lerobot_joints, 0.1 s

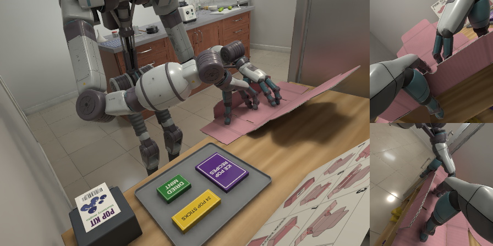R joints 48 21 -43 97 59 -74 -45, 647 52 899, 18 1 -98, 4 100 2, 119, tips 20 -13 151, 30 130 153, 5 130 154. L joints 13 13 -6 118 7 -64 8, 639 199 881, 29 -2 -96, -96 8 -29, 119, tips 22 14 152, 30 -131 153, 6 -130 155. Torso joints 546. Base. Camera 1120 -558 1363, -68 49 -54, 65 75 -14
{"right_j1.pos": 47.9, "right_j2.pos": 20.8, "right_j3.pos": -43.5, "right_j4.pos": 97.0, "right_j5.pos": 58.6, "right_j6.pos": -73.6, "right_j7.pos": -44.5, "right_grip.pos": 100, "right_thumb_x.pos": 20.2, "right_thumb_y.pos": -13.3, "right_thumb_z.pos": 151.4, "right_index_x.pos": 29.7, "right_index_y.pos": 129.8, "right_index_z.pos": 153.5, "right_middle_x.pos": 4.9, "right_middle_y.pos": 130.2, "right_middle_z.pos": 153.9, "left_j1.pos": 13.0, "left_j2.pos": 13.2, "left_j3.pos": -6.3, "left_j4.pos": 117.9, "left_j5.pos": 7.2, "left_j6.pos": -63.6, "left_j7.pos": 8.5, "left_grip.pos": 100, "left_thumb_x.pos": 21.6, "left_thumb_y.pos": 14.0, "left_thumb_z.pos": 151.8, "left_index_x.pos": 30.2, "left_index_y.pos": -130.6, "left_index_z.pos": 153.2, "left_middle_x.pos": 5.9, "left_middle_y.pos": -130.2, "left_middle_z.pos": 154.6, "t1.pos": 545.8, "forward.pos": 0.0, "left.pos": 0.0, "turn_left.pos": 0.0}

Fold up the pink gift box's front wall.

{"right_j1.pos": 48.1, "right_j2.pos": 20.7, "right_j3.pos": -43.8, "right_j4.pos": 96.2, "right_j5.pos": 58.6, "right_j6.pos": -73.8, "right_j7.pos": -45.1, "right_grip.pos": 100, "right_thumb_x.pos": 21.1, "right_thumb_y.pos": -12.5, "right_thumb_z.pos": 151.8, "right_index_x.pos": 30.5, "right_index_y.pos": 129.4, "right_index_z.pos": 153.7, "right_middle_x.pos": 6.1, "right_middle_y.pos": 129.6, "right_middle_z.pos": 154.4, "left_j1.pos": 13.2, "left_j2.pos": 13.1, "left_j3.pos": -6.4, "left_j4.pos": 117.1, "left_j5.pos": 7.2, "left_j6.pos": -63.1, "left_j7.pos": 8.4, "left_grip.pos": 100, "left_thumb_x.pos": 21.7, "left_thumb_y.pos": 13.6, "left_thumb_z.pos": 152.2, "left_index_x.pos": 30.2, "left_index_y.pos": -131.2, "left_index_z.pos": 153.7, "left_middle_x.pos": 5.9, "left_middle_y.pos": -130.7, "left_middle_z.pos": 154.6, "t1.pos": 545.0, "forward.pos": 0.0, "left.pos": -0.1, "turn_left.pos": 0.0}
